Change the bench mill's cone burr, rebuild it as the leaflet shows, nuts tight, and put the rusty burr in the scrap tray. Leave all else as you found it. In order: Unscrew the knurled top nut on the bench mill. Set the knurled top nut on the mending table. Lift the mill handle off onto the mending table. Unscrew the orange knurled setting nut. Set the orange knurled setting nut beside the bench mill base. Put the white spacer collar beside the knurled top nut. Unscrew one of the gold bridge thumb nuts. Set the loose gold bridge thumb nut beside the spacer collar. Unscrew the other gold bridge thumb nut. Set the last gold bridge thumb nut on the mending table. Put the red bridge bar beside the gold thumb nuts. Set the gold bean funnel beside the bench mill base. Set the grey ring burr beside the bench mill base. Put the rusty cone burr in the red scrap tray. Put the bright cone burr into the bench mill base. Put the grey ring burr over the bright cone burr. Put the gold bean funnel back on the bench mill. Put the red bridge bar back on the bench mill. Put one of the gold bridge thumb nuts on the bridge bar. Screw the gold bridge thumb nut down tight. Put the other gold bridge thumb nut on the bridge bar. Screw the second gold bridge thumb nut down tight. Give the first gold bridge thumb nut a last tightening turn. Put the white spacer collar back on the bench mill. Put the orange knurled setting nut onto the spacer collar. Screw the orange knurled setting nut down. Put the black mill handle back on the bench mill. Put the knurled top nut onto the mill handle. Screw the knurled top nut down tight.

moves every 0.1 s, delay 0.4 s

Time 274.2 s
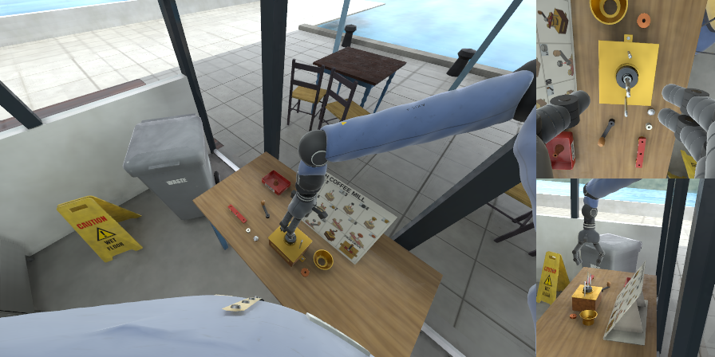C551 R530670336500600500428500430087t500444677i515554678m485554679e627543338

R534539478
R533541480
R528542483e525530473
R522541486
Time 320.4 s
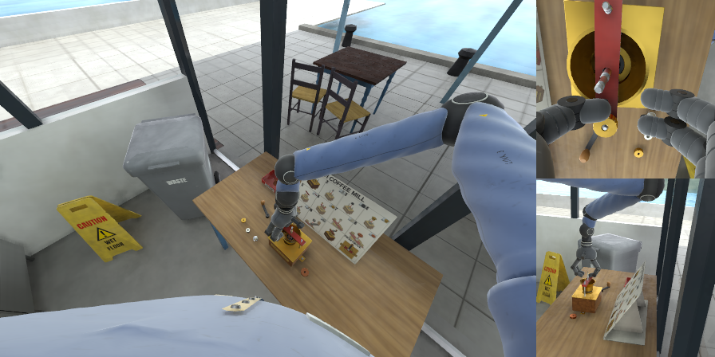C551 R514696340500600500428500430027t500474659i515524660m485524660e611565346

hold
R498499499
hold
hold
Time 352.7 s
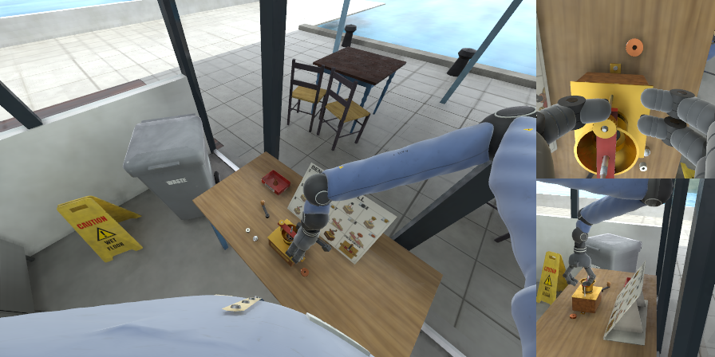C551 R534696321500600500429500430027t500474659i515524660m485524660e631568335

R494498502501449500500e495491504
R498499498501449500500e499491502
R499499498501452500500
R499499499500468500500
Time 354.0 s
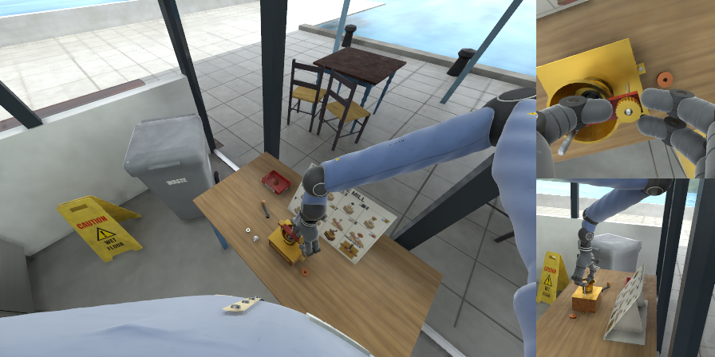C551 R534696328500600500541500409025t500476659i515523660m485523660e628559338

Ri500495500m500501500
R499499500500505500500t500502499i500499500m500498499
R499499500500521500500t500508496i500496497m500495497e504502497
R499499500500539500500t500510495i500494496m500492496
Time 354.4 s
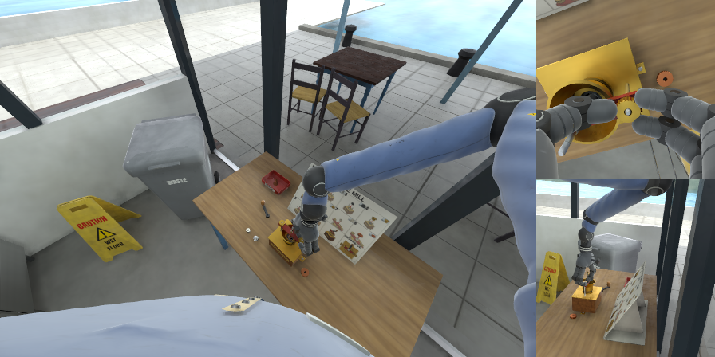C551 R534696328500600500539500408015t500480659i515517660m485517660e628559338

R499499500500549500500t500509495m500491496
R499498499499551500500t500509495i500493496m500490495e507510494
R500498499499551499500t500510495i500492496m500489495
R499498499499551499500m500490495
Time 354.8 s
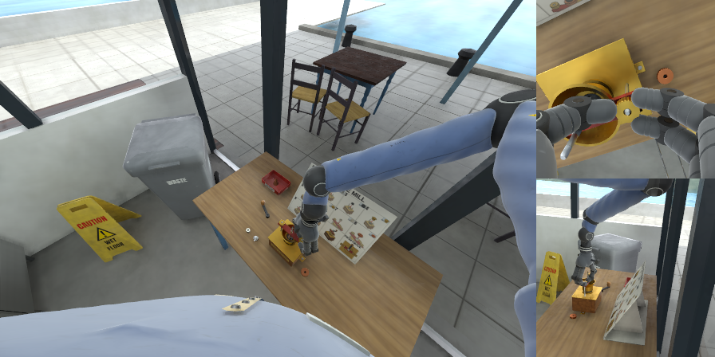C551 R534696328500600500526500404013t500480658i515515660m485517660e628560337

R499498499500550500500t500511495i500491496m500489495e507508494
R499499499500550500500
R499498499499549500500
R499498500499549500500e505509494
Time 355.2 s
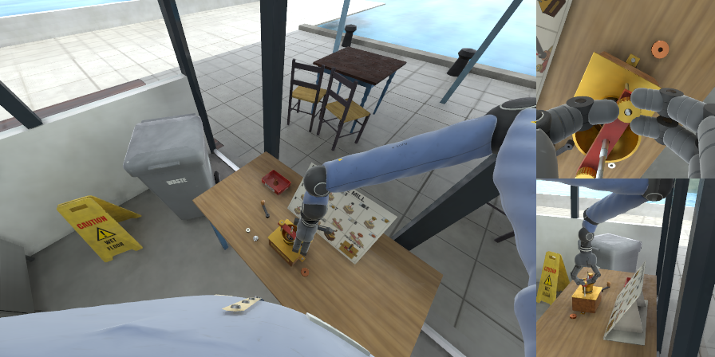C551 R534696328500600500456500410011t500482658i515514659m485516660e630564336

R499499500500549499500
R498499500500542499500
R499499500500523500500
R499499501500508500500
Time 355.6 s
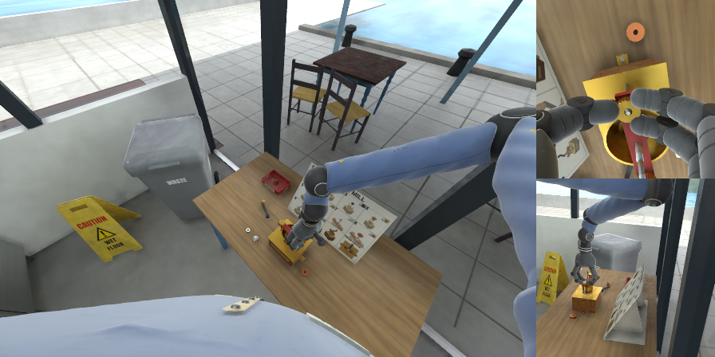C551 R535696328500600500408500462011t500482658i515514660m485516660e633568334

hold
hold
R499499499
hold
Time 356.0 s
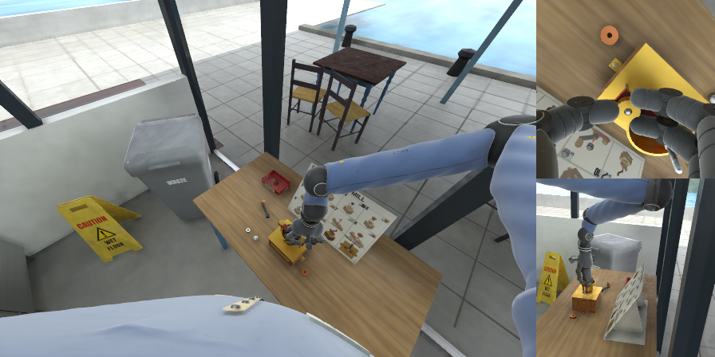C551 R535696328500600500401500516010t500482658i515514660m485516660e634571333

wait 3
Rt500507497i500495498m500493497
R499499500t500501500i500499500m500498500
Rt500499500i500501500m500501500
Rt500498500i500502500m500502500
Rt500497499i500503499m500503499
Rt500494500i500508500m500506500
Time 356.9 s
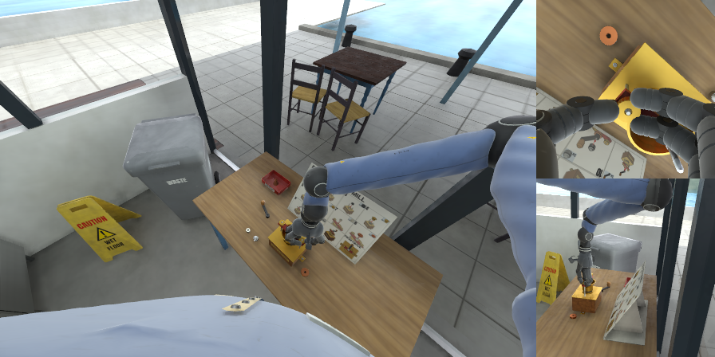C551 R535696328500600500401500517012t500481659i515514660m485516660e634571333

Rt500494500i500509500m500506500
Rt500497500i500508500m500504500
R498498499i500503500m500501500
R498492499i500499500
R499485499
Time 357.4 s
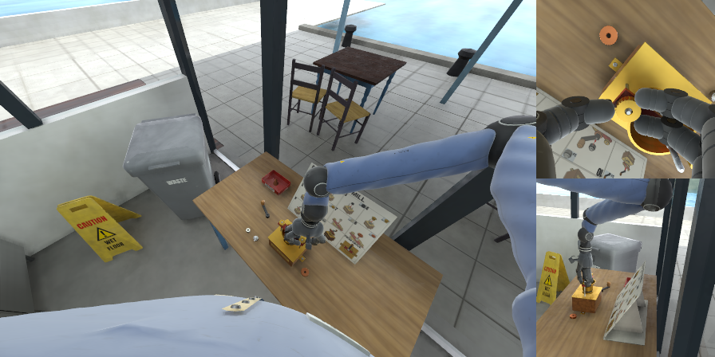C551 R535696328500600500401500517022t500476658i515520660m485522660e634571333

R499475499i500499500
R498467499500498500500e502465503
R496464501500488500500e495448508
R494467505500476500500e493453507
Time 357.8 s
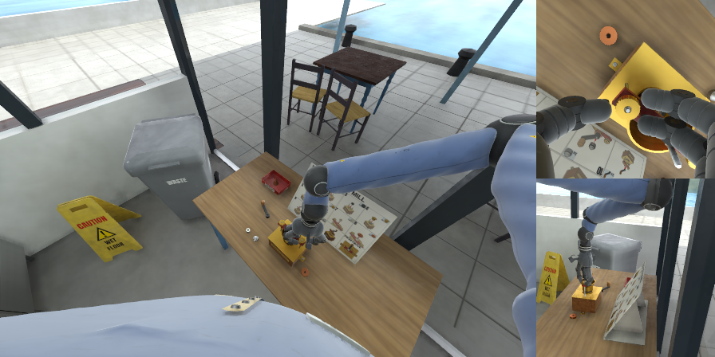C551 R535694328500600500401500517027t500474658i515524660m485524660e634571333

R489474509500463500500e492470505
R485481514500454500500e489481506
R482488517500450500500e483484509
R480492520500450500500e481487510
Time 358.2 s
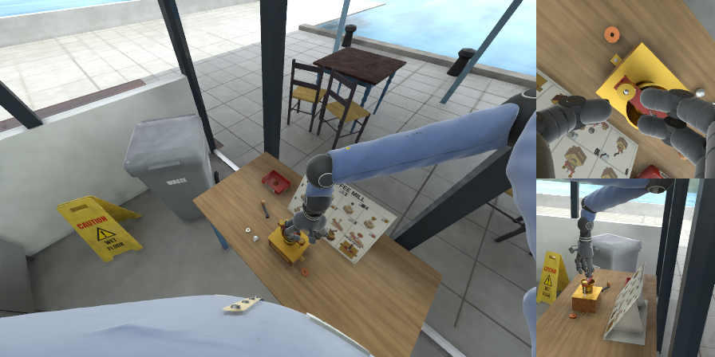C551 R534682328500600501400500506027t500474658i515524660m485524660e632557335

R478496521500451500500e479490511
R477499521501451500500e479492511
R478503520501451500500e478494511
R480506518501452500500
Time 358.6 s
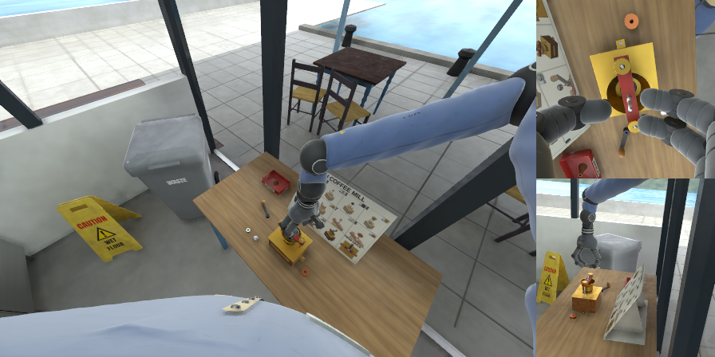C551 R528675334500600500418500443027t500474658i515524660m485524660e627546338

R483512516501457500500e484508508
R486524512501469500500e491525506
R490535508501482501500
R494538504
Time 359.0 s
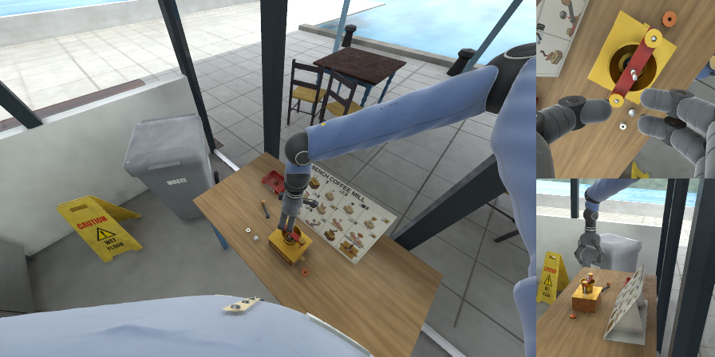C551 R520676343500600499475499403027t500474658i515524660m485524660e616542344

R498533500
R499524498501500500500
R499514499
R498506499
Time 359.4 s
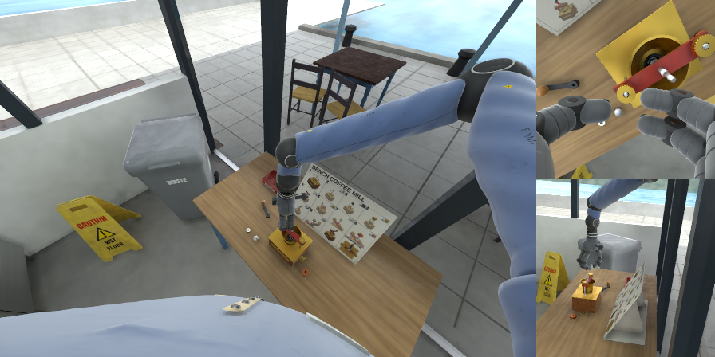C551 R515687348500600499514499401027t500474658i515524660m485524660e610549347

hold
hold
R499499499500501500500t500501500i500499500m500498500
Rt500505500i500495500m500495500
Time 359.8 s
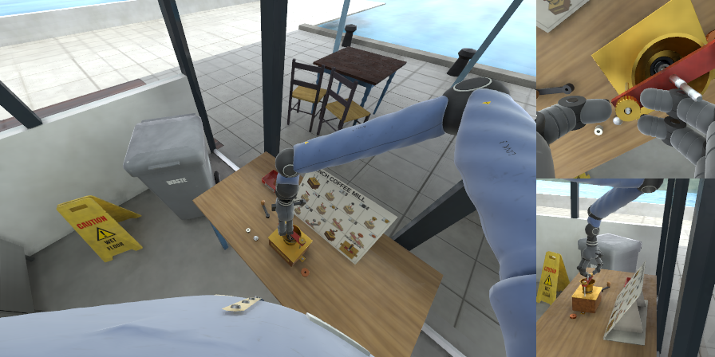C551 R515696348500600500515500401027t500474658i515524660m485524660e609558347

R499499499500501500500m500495500
R499499500500502499500t500504500i500495500m500495499
Rt500503500i500495500m500495499
R499499499500501500500t500498500i500495500m500495500
R499499499500501500500t500500499i500499499m500498499
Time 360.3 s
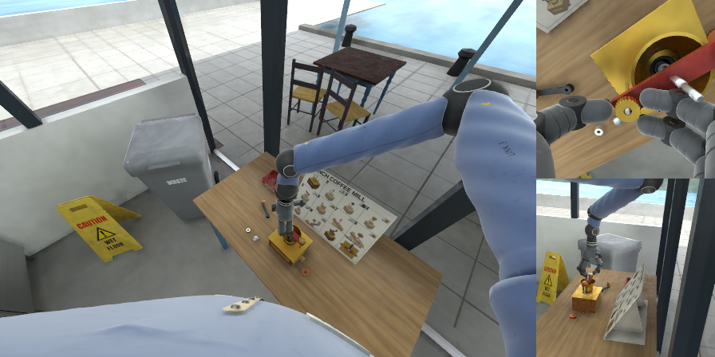C551 R515696348499600500514500401024t500476658i515522660m485522660e609559347

R499499500500505500500t500506496i500496497m500496497
R499499500500522500500t500511494i500493495m500493495e503505498
R499499500500540500500t500511494i500492495m500491495
R500498499499549500500t500511495i500491496m500490496
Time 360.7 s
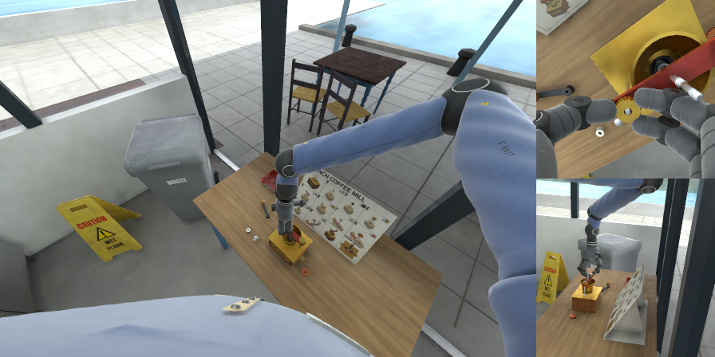C551 R515696348500600500512500401016t500479659i515517660m485517660e609559347

R499498499499551500500e511517494
R499498499500551499500t500509496
R499499499500551499500m500490495e505514496
R498499499499551500500
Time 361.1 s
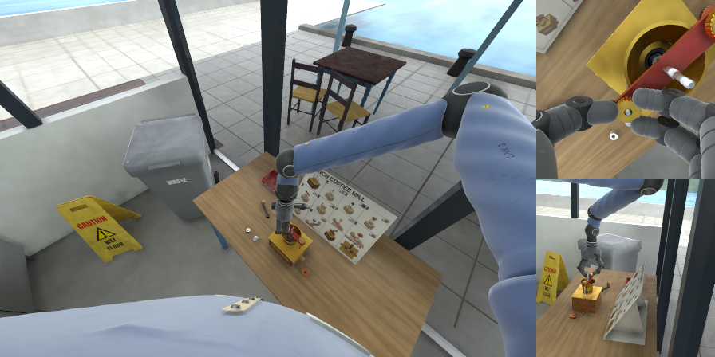C551 R515696348500600500482500402012t500482656i515516659m485516659e610561347

R498499499499551500500
R499499499499551500500e506513495
R498499499500551499500
R498499499500551499500
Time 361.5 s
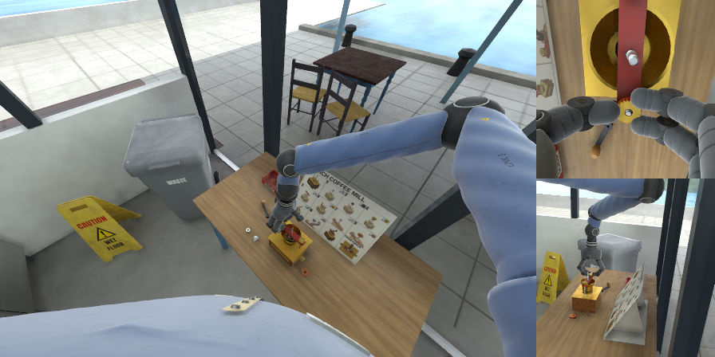C551 R515696348500600500421500439010t500483657i515514659m485516659e613568345

R498499500499540500500
R499499500499521500500
hold
R499499500500497500500
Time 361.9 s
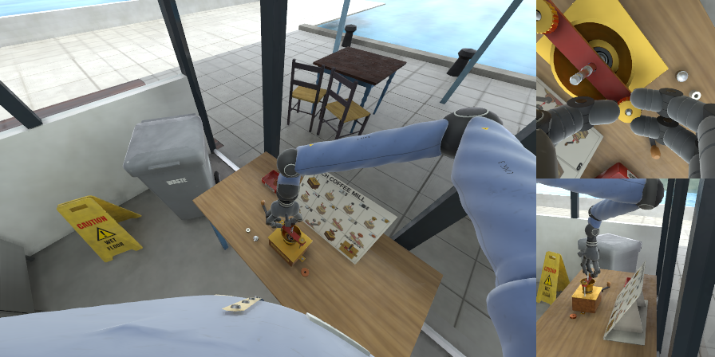C551 R515696348500600500400500508010t500482657i515514659m485516659e615574343

hold
hold
hold
hold
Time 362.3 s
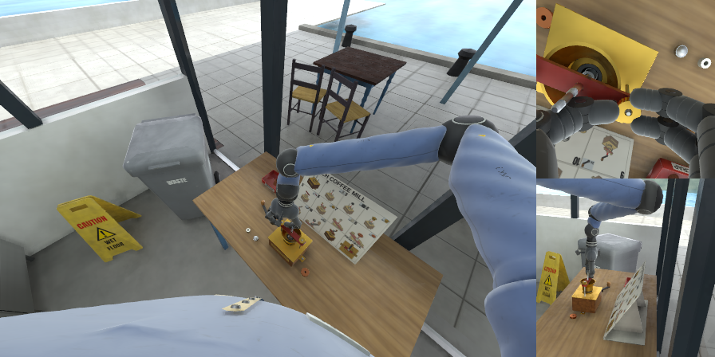C551 R515696347500600500410500543010t500482657i515513659m485516659e616577342

Rt500505498i500497499m500494498e500494501
Rt500501500i500499500m500499500e498488503
Rt500499500i500501500m500501500
Rt500497500i500503500m500502500
Rt500496499i500504499m500503499
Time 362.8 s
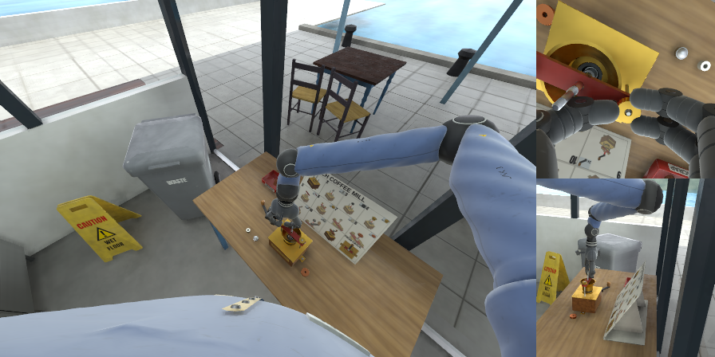C551 R515696347500600500408500539010t500482657i515513659m485516659e616577342

Rt500495500i500508500m500505500
Rt500496501i500508500m500505500
R498499499i500508501
R498498499i500503501m500501500
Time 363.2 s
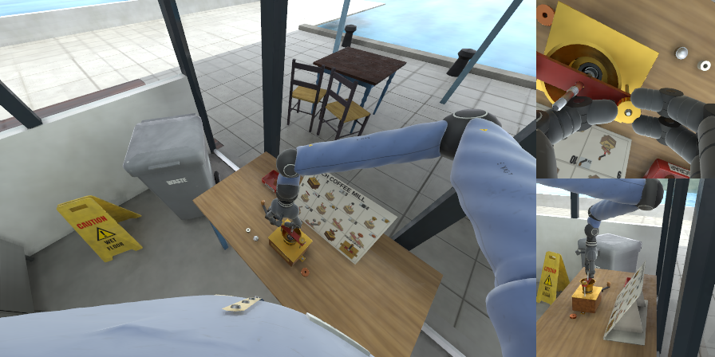C551 R515696347500600500408500540014t500480657i515515659m485518660e616574343

R498492499i500500501e498485503
R499485499e495470506
R499475499e497466505
R498469499500498500500
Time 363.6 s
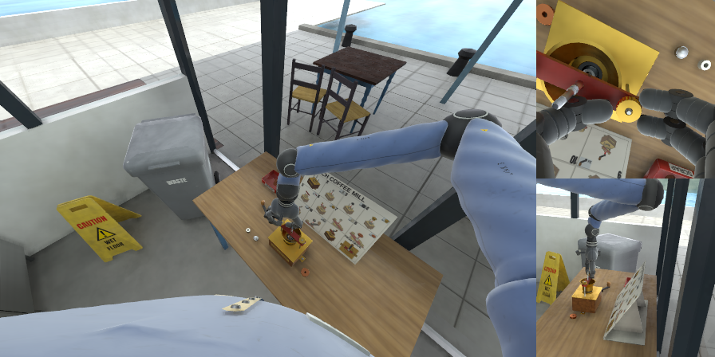C551 R515696347500600500408500540026t500475658i515524659m485523660e615574343

R493467501500489500500
R484474503500479500500
R467495507500468499500
R453516511500460499500e451506519
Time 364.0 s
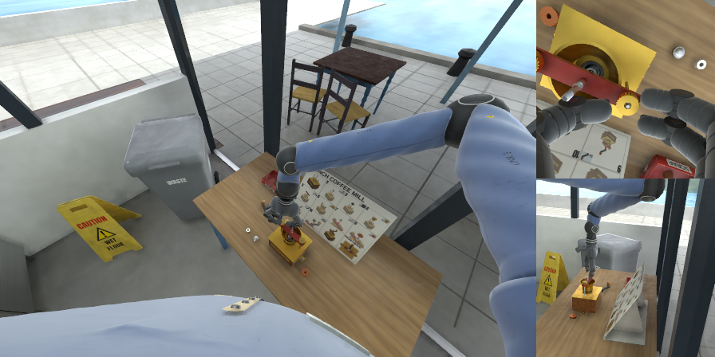C551 R515691347500600500408500540027t500475658i515524660m485524660e614564345

R447532513500460500500e446516518
R450537512500465500500e449520514
R454542510501468501500e450523511
R459545509501469501500e454529507
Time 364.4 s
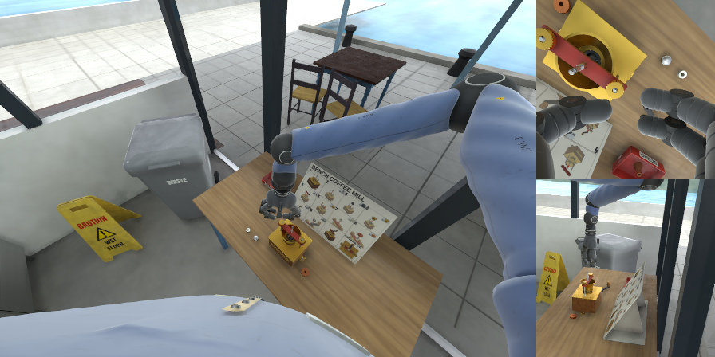C551 R508682349500600500401500513027t500475658i515524660m485524660e607556348

R464546508501471501500e461536503
R470544506502474501500e468534500
R479541503502484501500e476530498
R487533503
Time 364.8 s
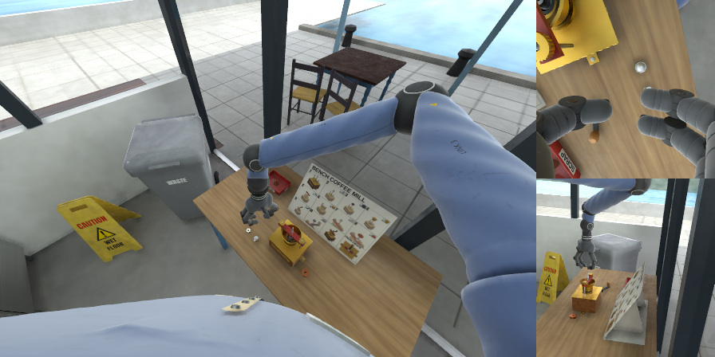C551 R489697354501600499408500460027t500475658i515524660m485524660e585564355

R494525501
R498517499
R499507500501500500500
R500502499
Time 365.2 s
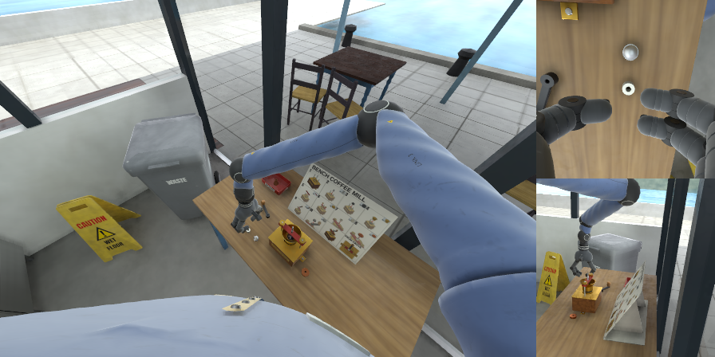C551 R476716357500600499428500430027t500475658i515524660m485524660e569577355

hold
hold
hold
hold
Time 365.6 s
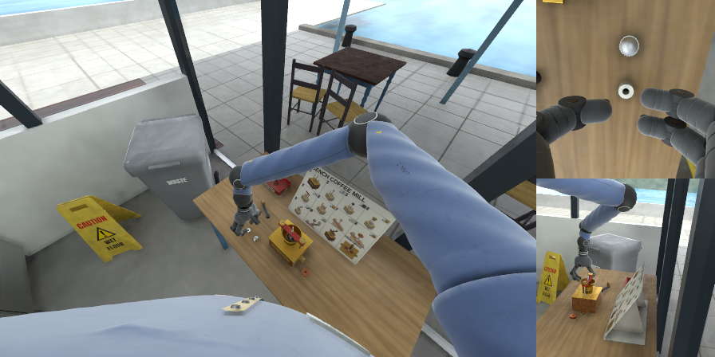C551 R474724358500600500429500430027t500475658i515524660m485524660e567583355

hold
R500499499
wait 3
R499510499
R499521499
R500526499
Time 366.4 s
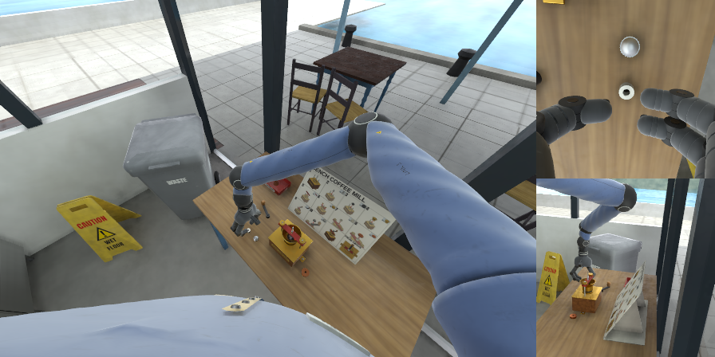C551 R475724358500600500429500430027t500475658i515524660m485524660e567583355

R499523500
R499518499e497512497
R499512499e497505499
Re500504499
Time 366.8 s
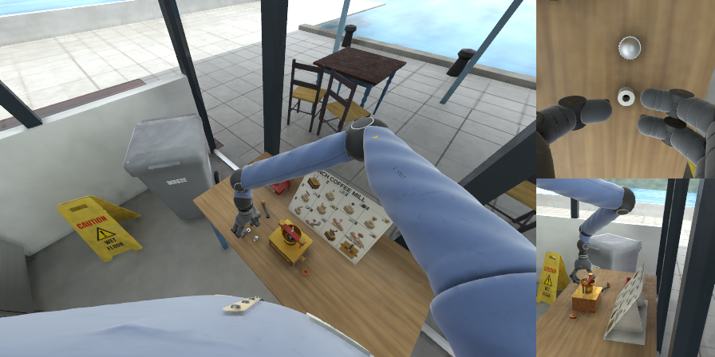C551 R475730358500600500429500430027t500475658i515524660m485524660e566586354

R499501499
hold
hold
Rt500504500i500496500m500496500
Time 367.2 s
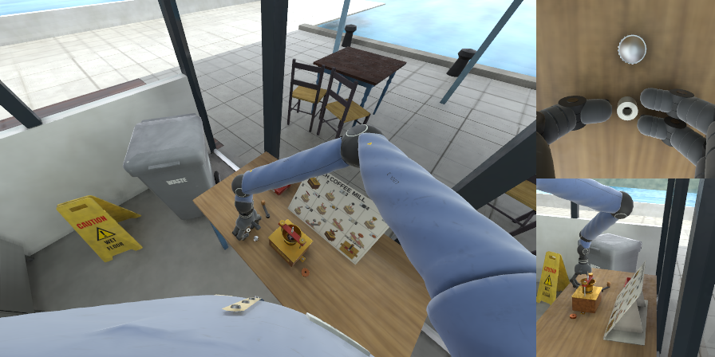C551 R475737358500600500429500430027t500475658i515524660m485524660e564591353

Rt500505501i500495500
Ri500495500m500496501
Rt500503500i500495500m500495500
Rt500503500i500495500m500495500
Rt500503500i500495500m500495500
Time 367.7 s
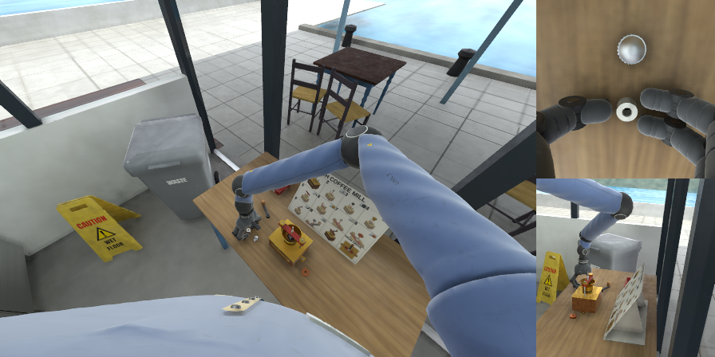C551 R475737358500600500429500430025t500476658i515523660m485523660e564592353

Rt500504500i500495500m500495500
Rt500499500i500495500m500495500
Rt500500499i500499499m500499499
Rt500503498i500499498m500499498
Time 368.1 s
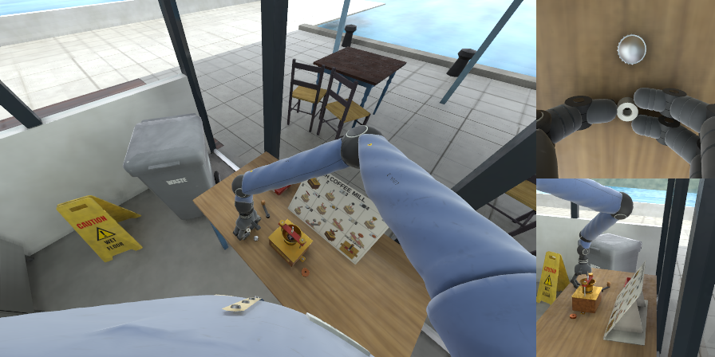C551 R475737358500600500429500430014t500481659i515516660m485517660e564592353

Rt500506497i500498498m500498498
Ri500497498m500497498
Rt500505498i500496498m500496498
Ri500495498m500495498
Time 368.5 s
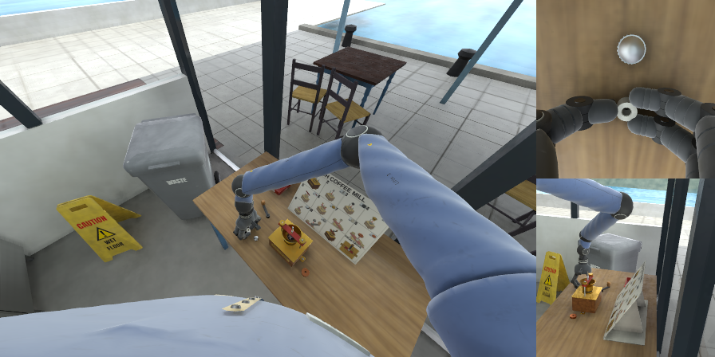C551 R475737358500600500429500430010t500481659i515513661m485513660e565592353

hold
hold
R499493500
R500486500
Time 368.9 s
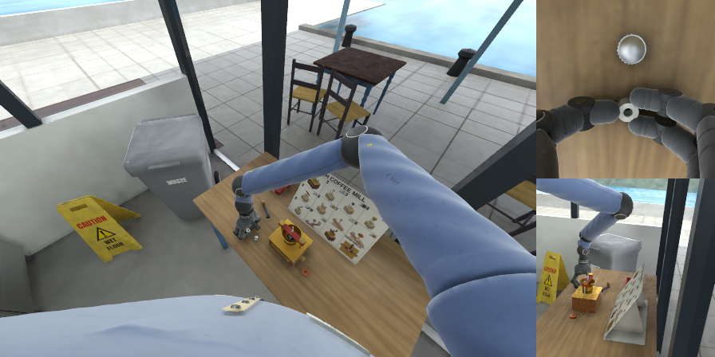C551 R475737358500600500429500430008t500483658i515513660m485514660e564592353

R500476499
R501469498e506478505
R505460497e511471506
R511455495e519468505
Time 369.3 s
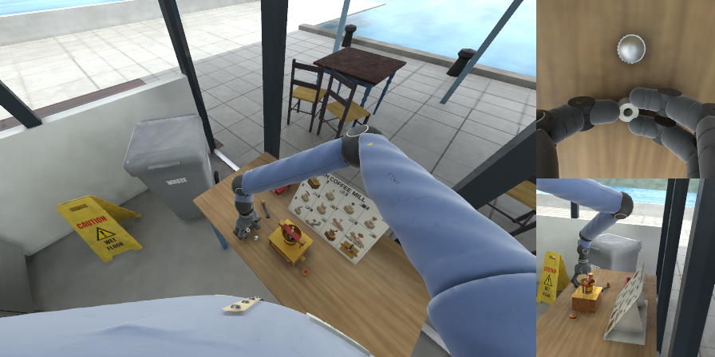C551 R475735358500600500429500430008t500483658i515513660m485514660e565591353

R520451492e528466503
R527450490e534464501
R533452487e539466498
R536455485e541465496
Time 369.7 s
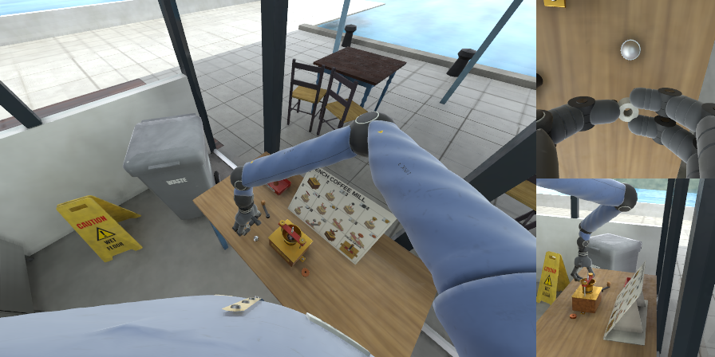C551 R476721357500600501429500430008t500483658i515513660m485514660e568582355

R539458484
R541461484
R543463483
R545466482e547472484
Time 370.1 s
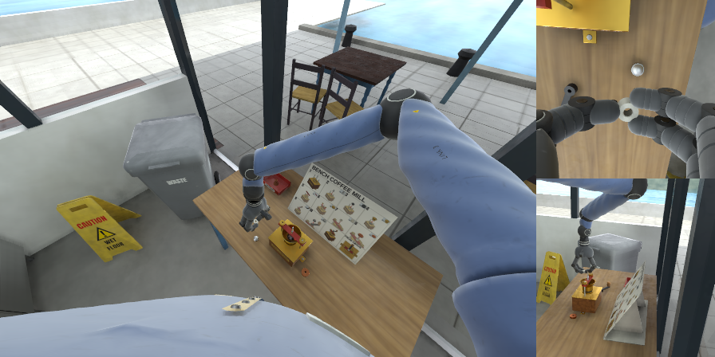C551 R488702353500600501428500430008t500483658i515513660m485514660e581568355

R545473481e547475482
R543480482e544480481
R536491485
R528501488
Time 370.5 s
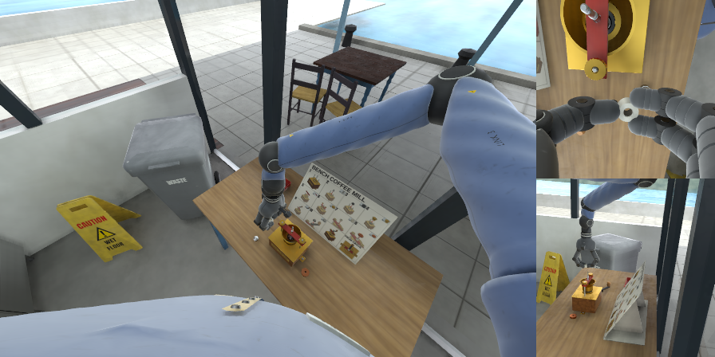C551 R505685346500600501428500430008t500483658i515513660m485514660e599554351

R516508493
R507509497
R500507499
R499502499
